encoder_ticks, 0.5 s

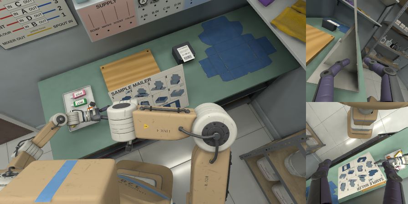R joints 128 2 -87 104 -84 37 105, 280 -48 441, 0 0 -100, 0 100 0, 126, tips 0 -74 146, 0 74 147. L joints 23 32 -38 67 -41 28 137, 445 130 148, 39 -89 -22, -74 -45 50, 35, tips 0 26 146, 0 -25 147. Torso joints 602. Base. Camera 124 -166 1173, 36 10 -93, 16 -99 -4
3501,2066,1057,3229,1096,2470,3246,126,0,-74,146,0,74,147,2308,2413,1617,2815,1586,2363,3610,35,0,26,146,0,-25,147,602,0,0,2048

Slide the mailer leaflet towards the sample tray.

3501,2065,1058,3229,1096,2470,3247,126,0,-74,146,0,74,147,2314,2399,1615,2810,1592,2350,3608,32,0,23,146,0,-23,147,602,0,0,2048
